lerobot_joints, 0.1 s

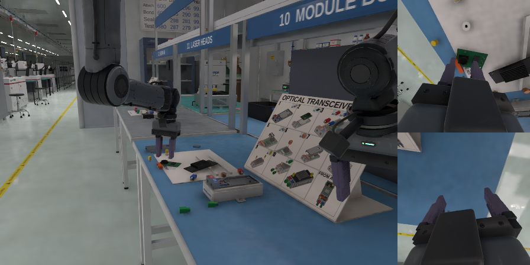R joints -28 35 -6 130 -63 -70 89, 258 -260 146, 26 -3 -97, 3 -100 4, 94. L joints -7 0 33 91 5 -87 1, 307 472 40, -6 4 -100, 63 -77 -7, 38. Torso joints 610. Base. Camera -209 -427 341, 58 78 -21, 80 -60 0
{"right_j1.pos": -28.1, "right_j2.pos": 34.8, "right_j3.pos": -6.3, "right_j4.pos": 129.9, "right_j5.pos": -63.1, "right_j6.pos": -69.6, "right_j7.pos": 88.5, "right_grip.pos": 100, "left_j1.pos": -6.7, "left_j2.pos": -0.4, "left_j3.pos": 33.4, "left_j4.pos": 91.0, "left_j5.pos": 4.6, "left_j6.pos": -87.0, "left_j7.pos": 1.4, "left_grip.pos": 41, "t1.pos": 610.1, "forward.pos": 0.0, "left.pos": 0.0, "turn_left.pos": 0.0}

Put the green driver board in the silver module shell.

{"right_j1.pos": -28.1, "right_j2.pos": 34.8, "right_j3.pos": -6.3, "right_j4.pos": 129.9, "right_j5.pos": -63.2, "right_j6.pos": -69.6, "right_j7.pos": 88.5, "right_grip.pos": 100, "left_j1.pos": -6.7, "left_j2.pos": -0.4, "left_j3.pos": 33.5, "left_j4.pos": 90.8, "left_j5.pos": 4.6, "left_j6.pos": -86.8, "left_j7.pos": 1.4, "left_grip.pos": 41, "t1.pos": 610.1, "forward.pos": 0.0, "left.pos": -0.1, "turn_left.pos": 0.0}
